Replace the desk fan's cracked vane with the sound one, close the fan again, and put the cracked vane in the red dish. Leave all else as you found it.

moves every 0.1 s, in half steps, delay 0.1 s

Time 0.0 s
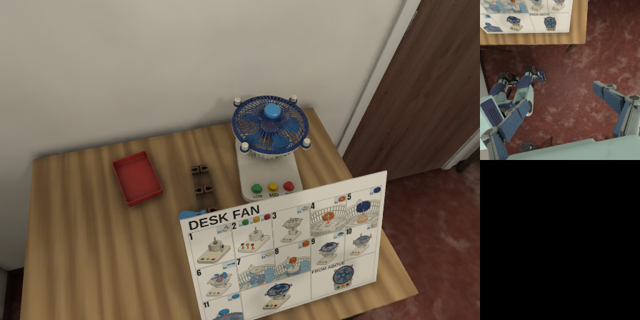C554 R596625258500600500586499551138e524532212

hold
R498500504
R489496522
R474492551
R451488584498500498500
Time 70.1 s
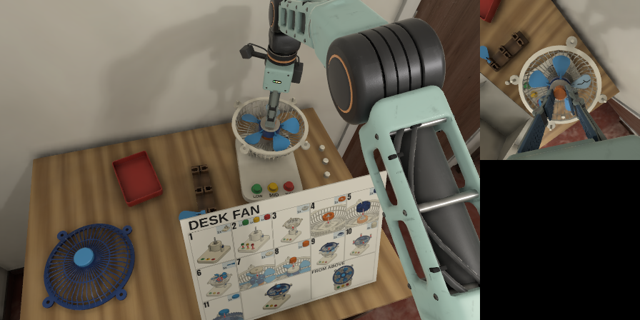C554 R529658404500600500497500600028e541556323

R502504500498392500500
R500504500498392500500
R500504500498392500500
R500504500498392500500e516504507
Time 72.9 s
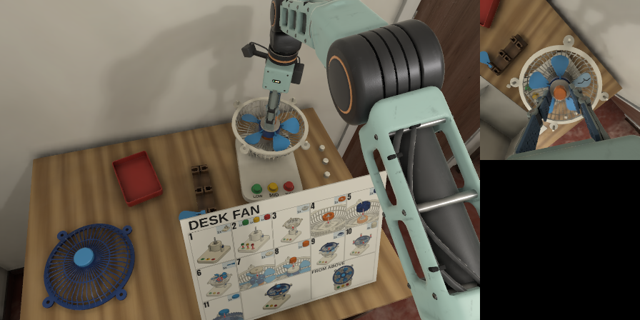C554 R529658404500600500544501590044e539557323

R500498500500608500500
R500500500500608500500
R500500500500608498500e474508493
R500500500500610498500
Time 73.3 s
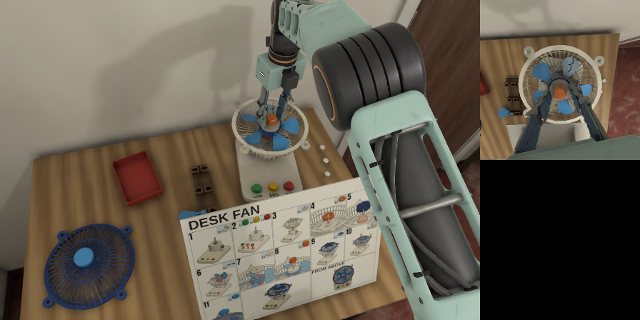C554 R529658404500600500596500529044e534559321

R500500500500608500500
R502500500500608500500
R500500500500608498500
R498500500500608498500
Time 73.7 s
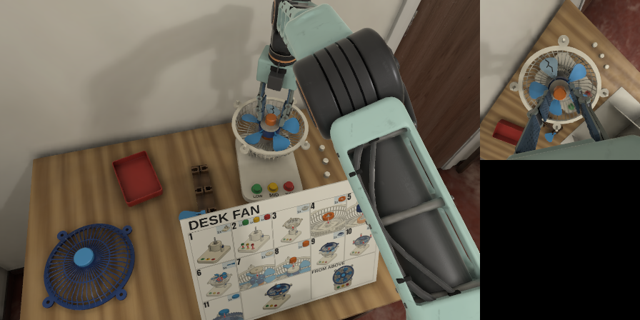C554 R529658404500600500585500448044e530560321

R500500500502606500500e476510493
R502500500502608500500
R500500500500608500500
R500500500500610500500
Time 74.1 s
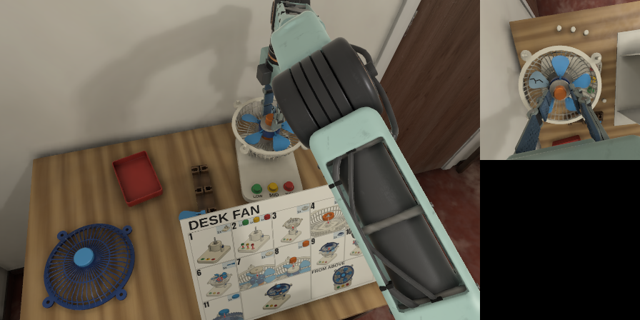C554 R529658404500600501521501402044e526563319

R500500500500610498500
R498500500500608498500
R500500500500606500500
R502500500500608500500e484518497
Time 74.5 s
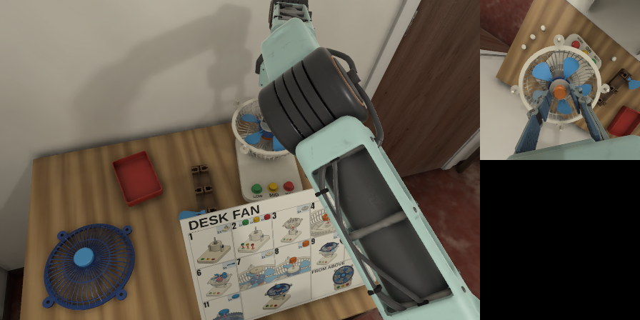C554 R529658404500600500441500419044e523565319

R500500500500608500500
R498500500500608500500
R500500500500594498500
R500500500500578498500
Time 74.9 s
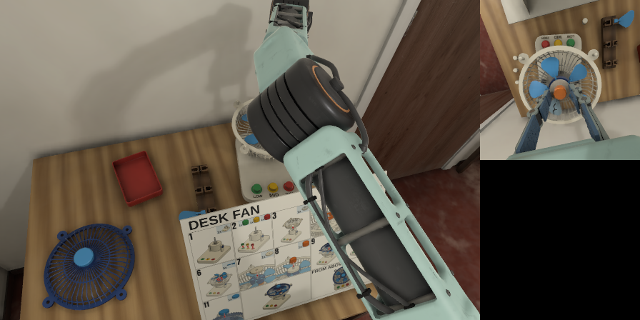C554 R529658404500600500401500484044e521569319

R500500500500546500500
R500500500500514500460
R500500500500502500460
R500500500500498500460
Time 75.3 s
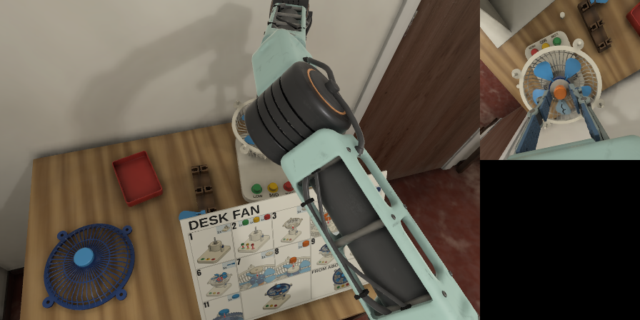C554 R529658404501600500400501505035e520569319

R500500500500498500465
hold
hold
R500500500500496500500
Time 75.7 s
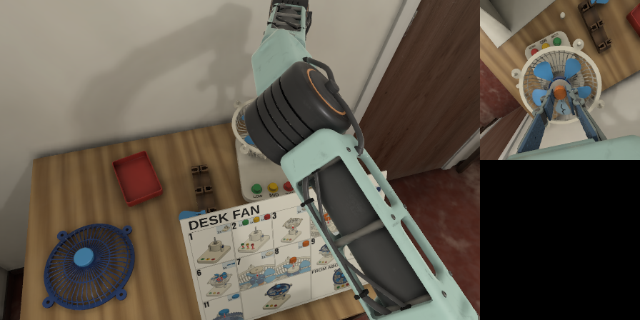C554 R529658404500600500400501504028e520569319

R500500500500468500500
R500500500500436500500
R500500500500412500500e504492500
R500500500500398502500
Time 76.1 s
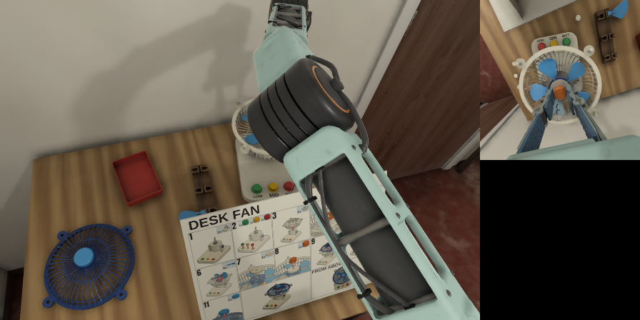C554 R529658404501600500408501462028e521568319

R500500500500394502500
R500502500500392502500
R500502500500392502500
R500502500498390502500e512492502
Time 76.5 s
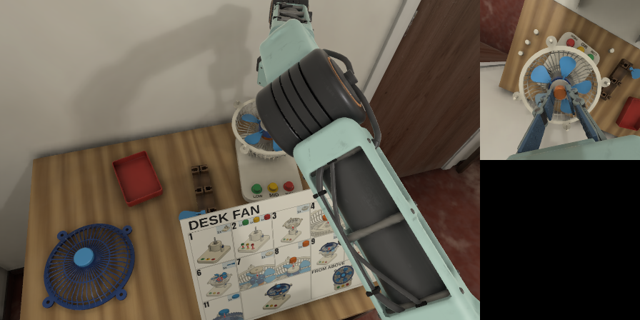C554 R529658404501600501465501406028e524564319

R500502500498392502500
R500502500498390502500
R500502500498390502500
R500502500498392500500
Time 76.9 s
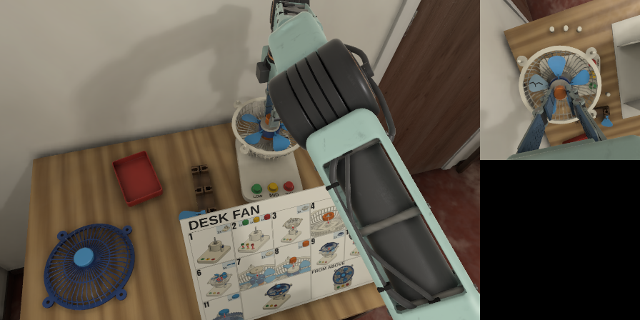C554 R529658404500600501545501411028e527562319

R500502500498392500500
R500502500498390500500
R500502500498392500500
R500502500498390500500e516498507
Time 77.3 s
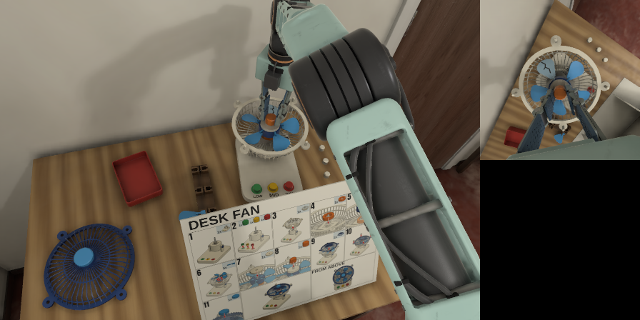C554 R529658404500600501596501473028e532559320

R500502500498390500500
R500502500498388500500
R500502498498390500500
R500502498498394500500
